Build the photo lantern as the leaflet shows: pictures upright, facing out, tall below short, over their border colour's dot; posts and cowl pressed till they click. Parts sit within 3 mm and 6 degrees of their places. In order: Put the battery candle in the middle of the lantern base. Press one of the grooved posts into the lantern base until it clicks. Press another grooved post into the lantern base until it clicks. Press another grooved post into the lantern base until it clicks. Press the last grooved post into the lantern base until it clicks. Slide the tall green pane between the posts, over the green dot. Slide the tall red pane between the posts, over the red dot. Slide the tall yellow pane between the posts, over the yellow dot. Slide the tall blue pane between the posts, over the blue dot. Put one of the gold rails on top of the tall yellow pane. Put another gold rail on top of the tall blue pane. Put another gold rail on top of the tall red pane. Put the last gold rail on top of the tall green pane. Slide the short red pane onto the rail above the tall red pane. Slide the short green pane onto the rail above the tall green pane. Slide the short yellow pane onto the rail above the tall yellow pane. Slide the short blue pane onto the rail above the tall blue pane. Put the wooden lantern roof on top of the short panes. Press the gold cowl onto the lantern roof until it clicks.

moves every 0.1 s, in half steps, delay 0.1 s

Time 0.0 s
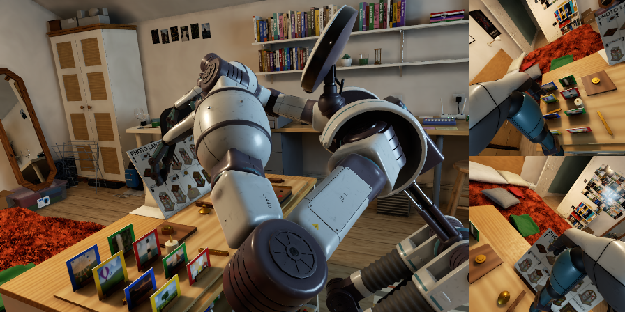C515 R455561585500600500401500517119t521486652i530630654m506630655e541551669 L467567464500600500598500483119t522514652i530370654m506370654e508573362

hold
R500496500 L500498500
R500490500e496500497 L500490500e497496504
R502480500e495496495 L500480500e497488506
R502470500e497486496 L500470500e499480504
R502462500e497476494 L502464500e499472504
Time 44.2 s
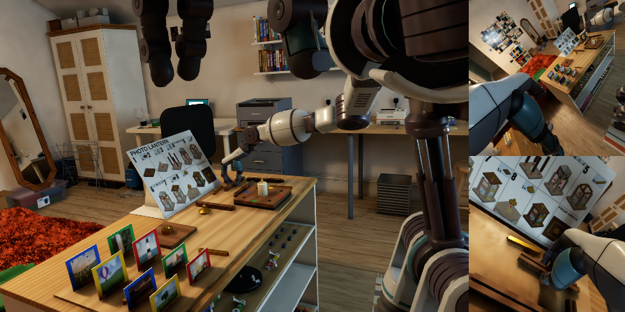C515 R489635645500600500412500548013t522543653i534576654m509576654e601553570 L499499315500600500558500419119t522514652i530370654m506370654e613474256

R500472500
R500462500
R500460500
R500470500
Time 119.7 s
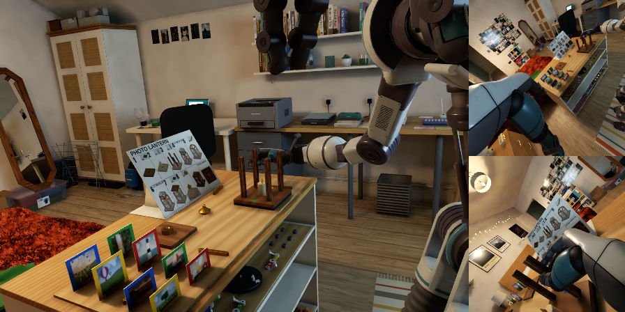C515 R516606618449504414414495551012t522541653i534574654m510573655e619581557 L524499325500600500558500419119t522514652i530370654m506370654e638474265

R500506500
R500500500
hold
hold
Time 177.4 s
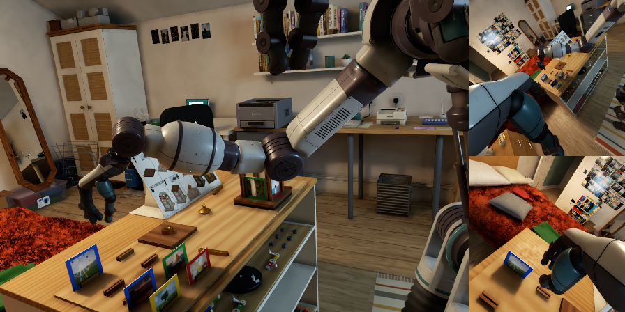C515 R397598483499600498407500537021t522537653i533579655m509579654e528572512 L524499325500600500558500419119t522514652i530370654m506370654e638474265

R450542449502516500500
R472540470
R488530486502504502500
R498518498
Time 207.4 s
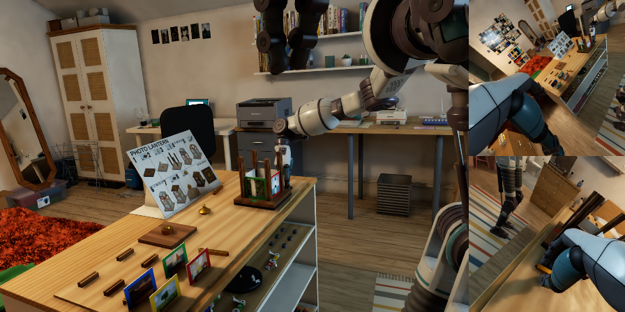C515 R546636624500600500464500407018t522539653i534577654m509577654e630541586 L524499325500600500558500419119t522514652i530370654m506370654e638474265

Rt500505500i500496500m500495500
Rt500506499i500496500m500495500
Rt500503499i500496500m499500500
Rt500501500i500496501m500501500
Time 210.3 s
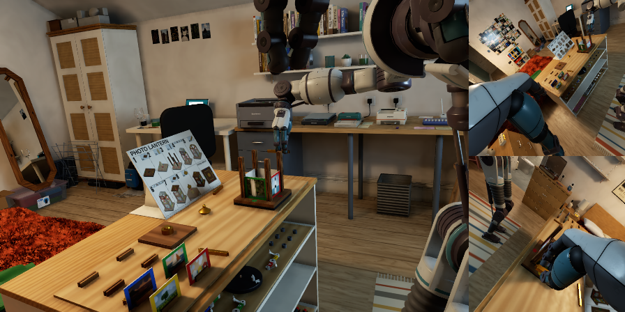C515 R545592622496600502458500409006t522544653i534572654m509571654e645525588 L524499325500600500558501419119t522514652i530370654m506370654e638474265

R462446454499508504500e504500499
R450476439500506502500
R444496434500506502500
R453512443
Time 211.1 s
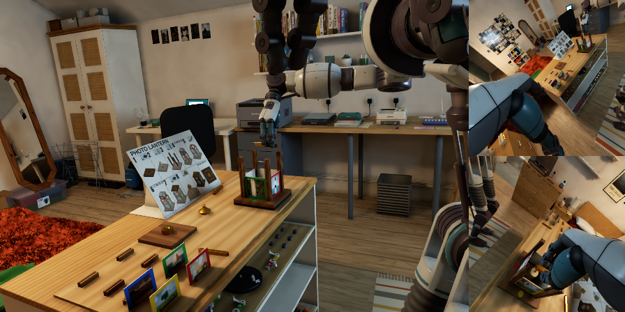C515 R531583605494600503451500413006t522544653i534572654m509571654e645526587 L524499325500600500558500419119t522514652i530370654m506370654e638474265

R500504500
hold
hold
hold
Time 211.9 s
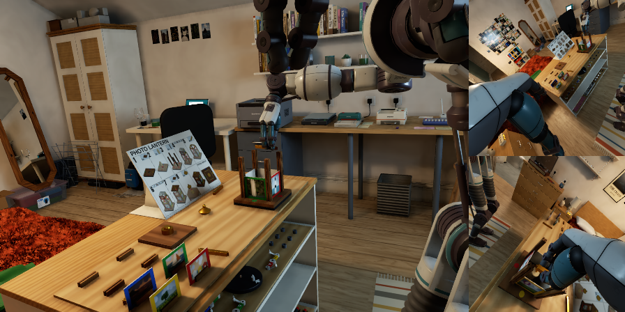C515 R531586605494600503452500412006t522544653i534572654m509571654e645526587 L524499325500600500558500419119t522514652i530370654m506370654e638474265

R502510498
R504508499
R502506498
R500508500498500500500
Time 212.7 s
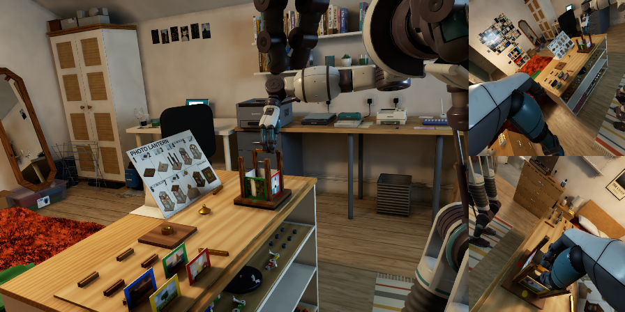C515 R531589605497600502452501412006t521544653i533571654m509571654e643524589 L524499325500600500558500419119t522514652i530370654m506370654e638474265

hold
hold
hold
R500506500
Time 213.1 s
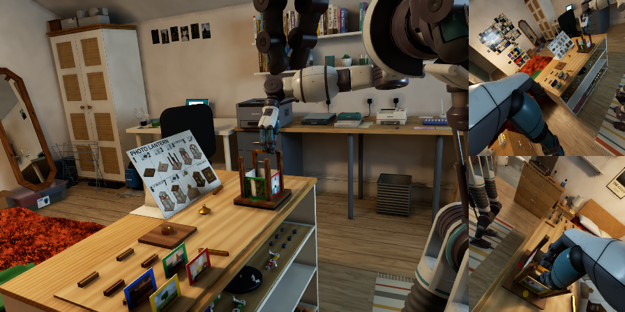C515 R531589605498600502452501412006t521544653i533571654m509571654e642523589 L524499325500600500558500419119t522514652i530370654m506370654e638474265

R500514500498500500500
R500532500
R500546502e492500503
R502560500e492500503
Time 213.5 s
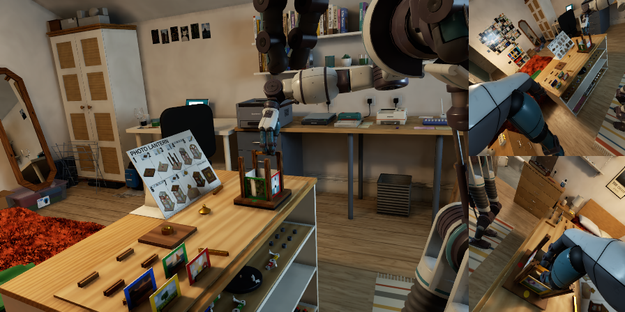C515 R531592605498600501452500412007t521544653i533571654m509571654e642524589 L524499325500600500558500419119t522514652i530370654m506370654e638474265

R500560500
R500548500
R500532500
R500518500
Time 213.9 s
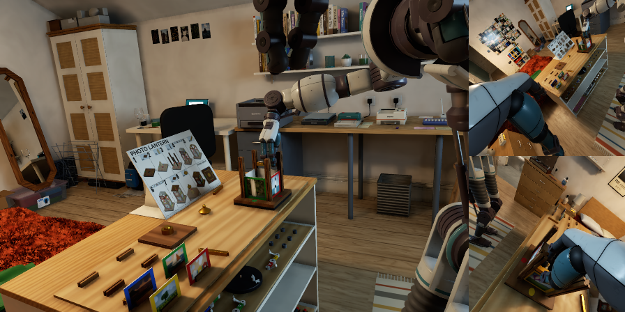C515 R531604605499600501452500412006t521544653i533571654m509571654e640524590 L524499325500600500558500419119t522514652i530370654m506370654e638474265

R500510500
R500506500
hold
hold
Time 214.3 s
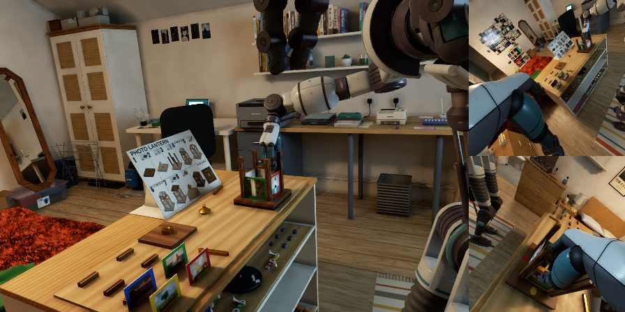C515 R531607605498600501452500412006t521544653i533571654m509571654e640525589 L524499325500600500558500419119t522514652i530370654m506370654e638474265

R502500500t501513496i499494498m500493497
R500498500t500504499i500498499m500498499
R500498500t500499500i500501500m500501500
hold
Ri500501500m500501500
Rt500499500i500501500
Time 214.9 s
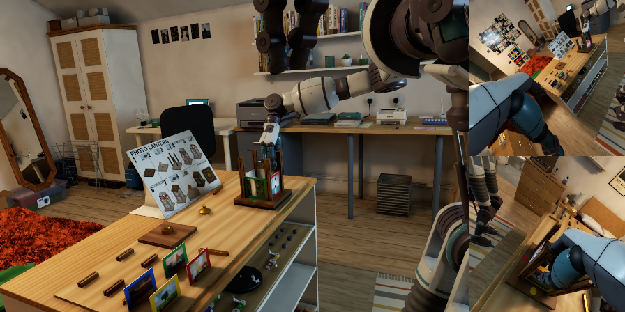C515 R531606605498600501452500412010t522542653i534573654m509572655e640525589 L524499325500600500558500419119t522514652i530370654m506370654e638474265

Rt500497500i500503500m500503500
R500498500t500493500i500506500m500507500
R500486500i500506500m500507500
R500470500
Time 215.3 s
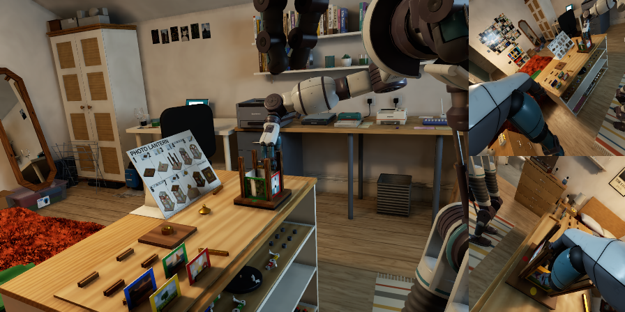C515 R531606605498600501452500412017t521539653i534576654m509576654e640525589 L524499325500600500558500419119t522514652i530370654m506370654e638474265

R500446500
R500428500e512482502
R500414502
R499414506498502498500
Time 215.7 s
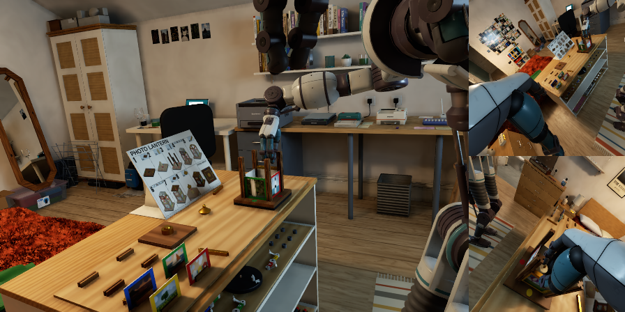C515 R531597605498600501452500412025t521535653i534580654m509580655e642524589 L524499325500600500558500419119t522514652i530370654m506370654e638474265

R495434522498508498500
R492462541498516498500
R489496567500528500500e489490507
R486518587500536500500e485488508
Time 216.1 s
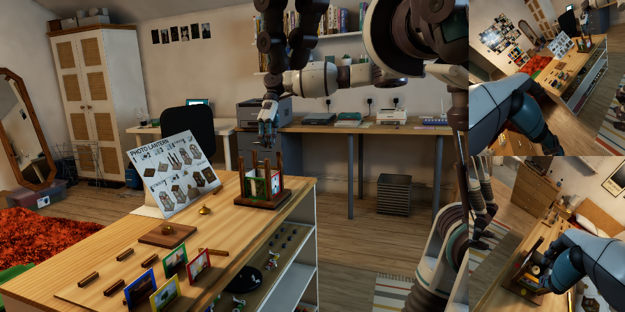C515 R530583609499600501447500415025t521535653i534580654m509580655e642522590 L524499324500600500558501419119t522514652i530370654m506370654e638474265

R485532597500540500500e479488509
R484536601500540500500e472488510
R481538598502540500500e466488512
R479542592502540500500e464488511
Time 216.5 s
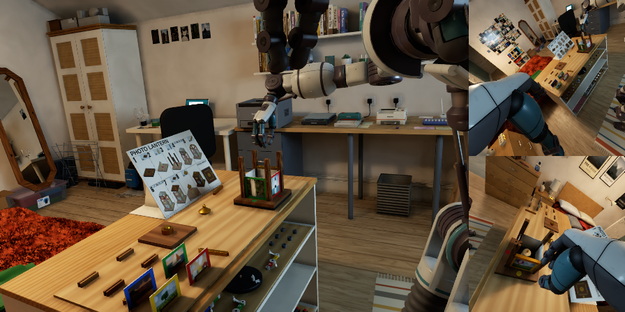C515 R527588628499600500427499432025t521535653i534580654m509580655e637519592 L524499325500600500558501419119t522514652i530370654m506370654e638474265

R472536573502534502500e464480511
R469536552504528501500e464472513
R464532542504526501500
R463534533502524500500
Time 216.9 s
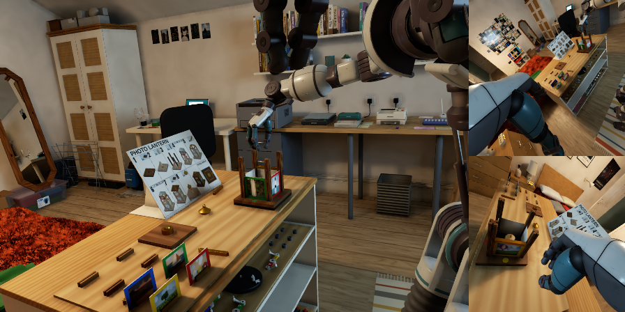C515 R522595643500600499413499451025t521535653i534580654m509580655e629514595 L524499325500600500558500419119t522514652i530370654m506370654e638474265

R460530527502522502500
R459532521502522502500
R459534519502522500500e473556488
R446538513502526500500e466572483
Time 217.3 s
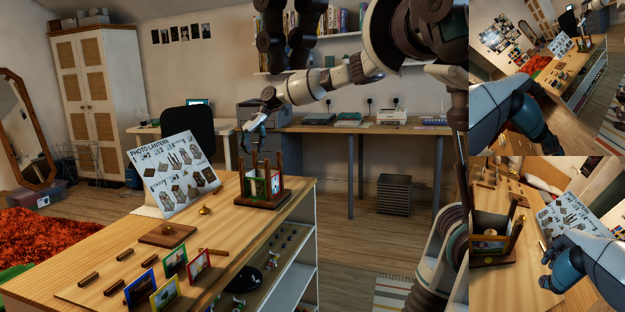C515 R515601649500600499406500466025t521535653i534580654m509580655e622518595 L524499325500600500558500419119t522514652i530370654m506370654e638474265

R428548506502534500500
R415550488502538500500
R411546470502540500500
R411540454502540500500
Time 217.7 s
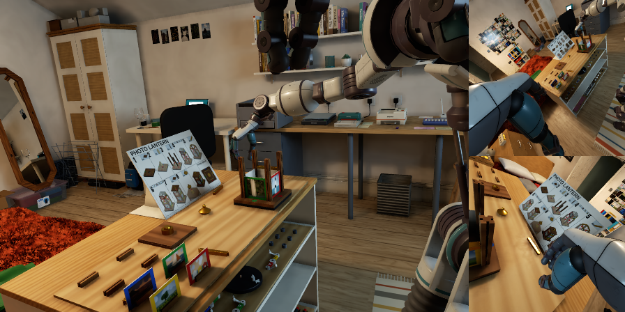C515 R502610650500600499401500487025t521535653i534580654m509580655e614531592 L524499325500600500558500419119t522514652i530370654m506370654e638474265

R412538446504542503500
R412538446504540503500
R415540444502540502500
R424544451502534502500
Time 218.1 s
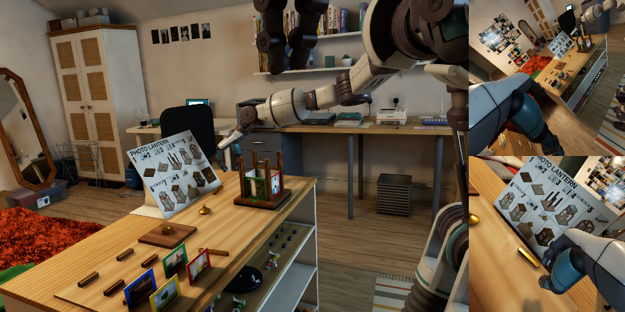C515 R484618640501600499401501516025t521535653i534580654m509580655e608536590 L524499325500600500558500419119t522514652i530370654m506370654e638474265

R439548459502526502500
R461546475502516502500
R482536487502508500500
R497524496
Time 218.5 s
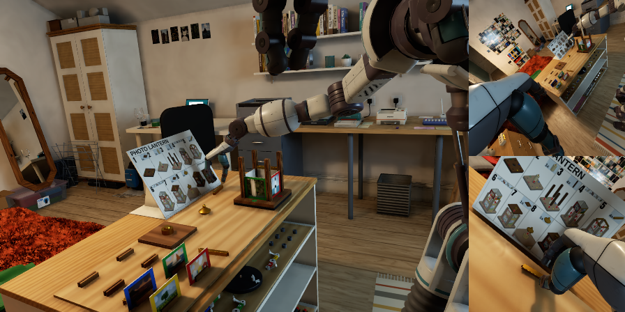C515 R472626633500600499406500534025t521535653i534580654m509580655e600544586 L523499325500600500558500419119t522514652i530370654m506370654e638474265

hold
hold
hold
R498502500
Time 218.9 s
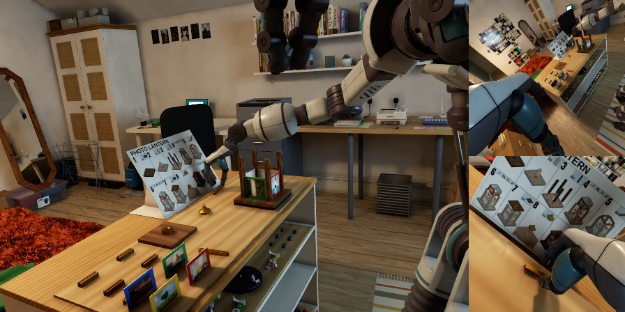C515 R471629632500600500406500535025t521535653i534580654m509580655e599546585 L524499325500600500558500419119t522514652i530370654m506370654e638474265

R496506499500500502500
R496510497
R498512498
R500512500
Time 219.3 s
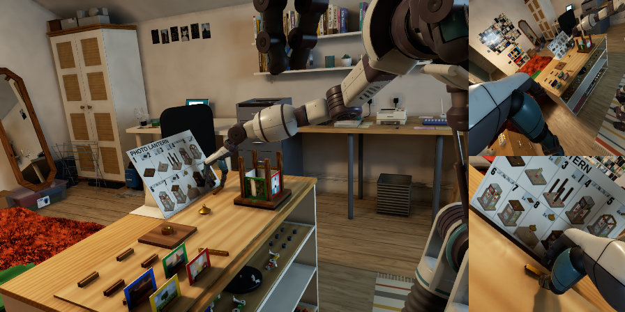C515 R471631632499600499406499535025t521535653i534580654m509580655e598546584 L524499325500600500558500419119t522514652i530370654m506370654e638474265

R500512502
R500512502
R500510500
R500510498
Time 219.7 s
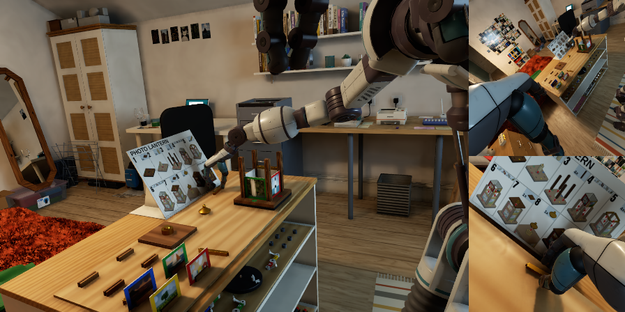C515 R471633632499600500406499535025t521535653i534580654m509580655e598548584 L524499325500600500558500419119t522514652i530370654m506370654e638474265

R500508500
R500508500
R500506500
R500506500
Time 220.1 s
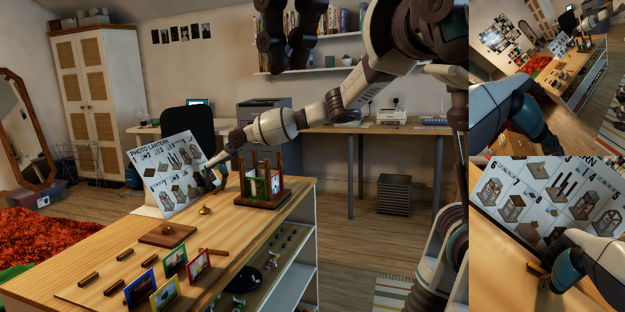C515 R471635632499600499406499535025t521535653i534580654m509580655e597549583 L524499325500600500558500419119t522514652i530370654m506370654e638474265

R500506500
R500504500
R500504500
R500500500
hold
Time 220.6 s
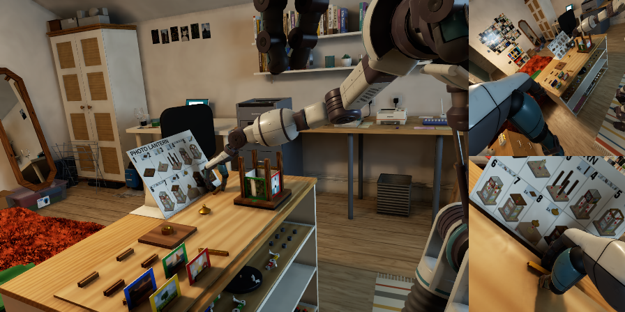C515 R471635632499600499406499535025t522535653i534580654m509580655e597549583 L524499325500600500558501419119t522514652i530370654m506370654e638474265

hold
hold
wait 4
R500502500t500504500i500499500m500498500
Rt500506500i500496500m500495500
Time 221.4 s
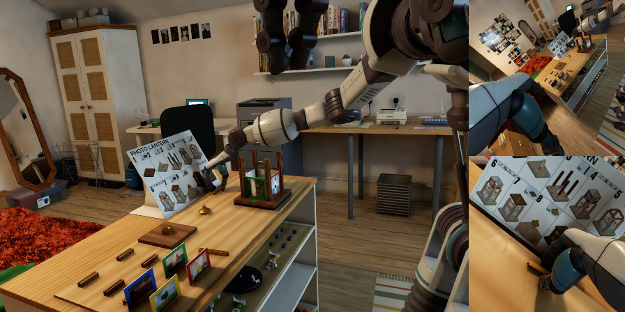C515 R471635632499600500406499535025t522535653i534580654m509580655e597549583 L524499325500600500558500419119t522514652i530370654m506370654e638474265

Rt500507500i500496500m500495500
R500504500t500506500i500495500m500495500
Rt500506500i500495500m500495500
Rt500506499i500495500m500495500
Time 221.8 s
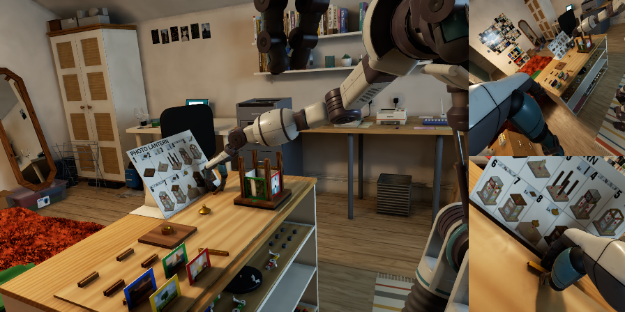C515 R471635632499600499406499535013t522541654i534575655m509574655e597549583 L524499324500600500558501419119t522514652i530370654m506370654e638474265

Rt500507499i500495500m500495500
Rt500503499i500499500m500499499
Rt500509497i499498499m499497498
R500502500t501516495i499495498m499494497
R500496500t502520493i498492497m499491496
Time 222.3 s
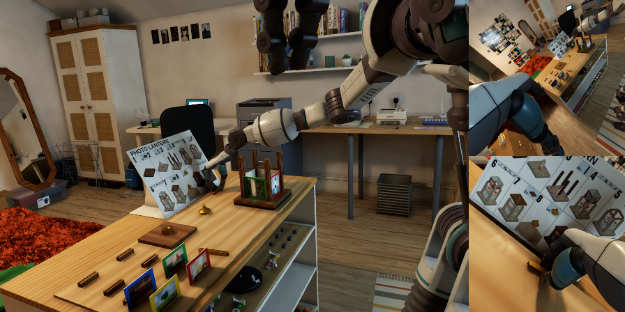C515 R471635632499600499406499535009t521543654i534572655m509572655e597549583 L524499325500600500558500419119t522514652i530370654m506370654e638474265

R500488502
R500472502t502518494
R500460500i499491497
R500460498
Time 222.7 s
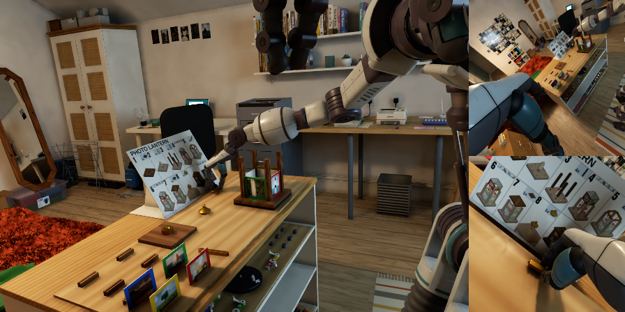C515 R471633632499600500406499535006t521545653i533572655m509572655e598548584 L524499325500600500558500419119t522514652i530370654m506370654e638474265

R500470500
R500484500
hold
hold
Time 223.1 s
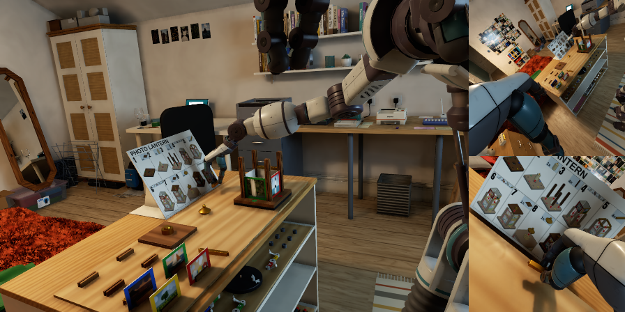C515 R471627632499600500406499535006t521545653i534572655m509572655e599545585 L524499325500600500558501419119t522514652i530370654m506370654e638474265

hold
hold
hold
R500498498500502500500
R504492497
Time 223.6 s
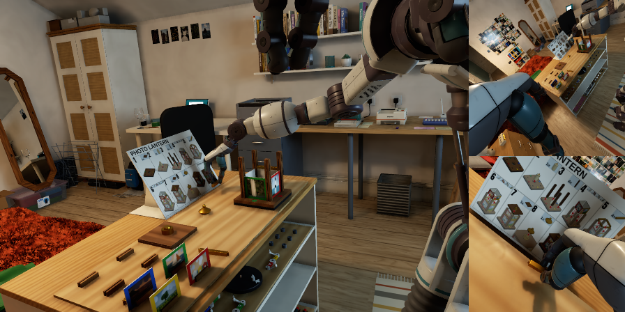C515 R471627632499600500406499535006t521545653i534572655m509572655e599545585 L524499325500600500558500419119t522514652i530370654m506370654e638474265

R509480493
R518456486500502498500
R527434477500504498500
R534414470500506498500
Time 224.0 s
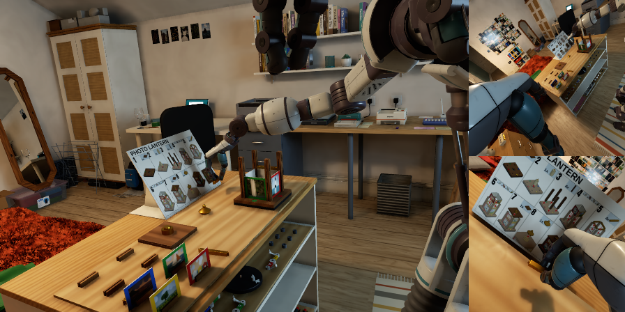C515 R473621630500600500407500537006t521545653i534572655m509572655e603542587 L524499325500600500558500419119t522514652i530370654m506370654e638474265

R541404465501506496500
R543396463501508496500
R543396463501508496500
R541404465499506496500
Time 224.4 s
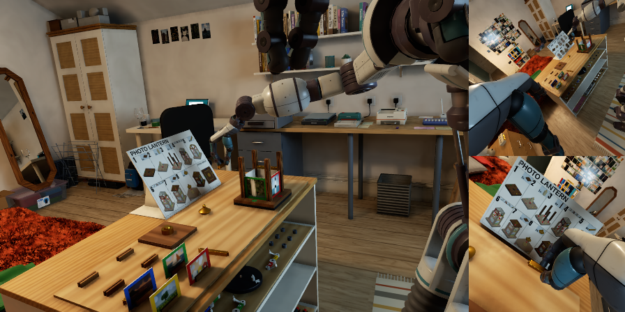C515 R482601623501600501409501542006t521545653i534572655m509572655e614525593 L524499325500600500558500419119t522514652i530370654m506370654e638474265

R539410469499504496500
R539424465499504496500
R544442461499506496500e501328504 Le502500500
R548456458498506498500e503354492
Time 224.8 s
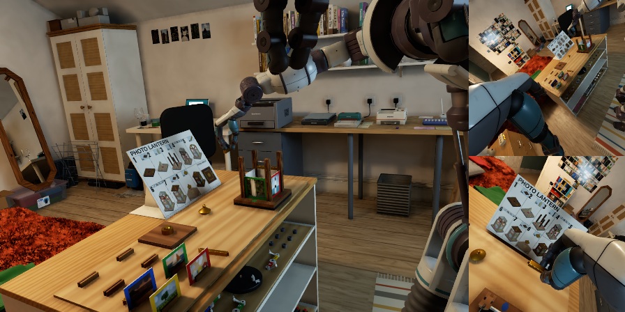C515 R490585616503600502411502545006t521545653i534572655m509572655e620495598 L524499325500600500558500419119t522514652i530370654m506370654e638474265

R561472454498506498500
R574488445499506496500
R567508449499506496500
R548518462t501517495
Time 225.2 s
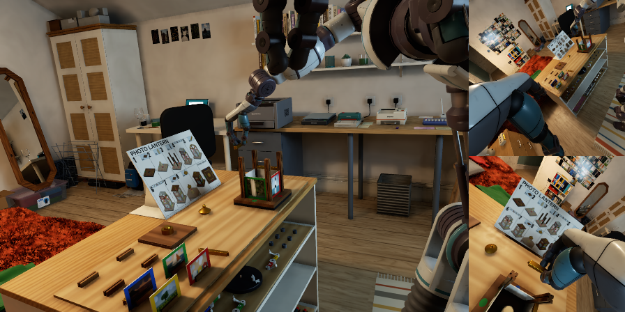C515 R503580606505600502413504549006t521545653i534572655m509572655e621468596 L524499325500600500558500419119t522514652i530370654m506370654e638474265

R525522479498502498500
R509518493
R500512500
hold
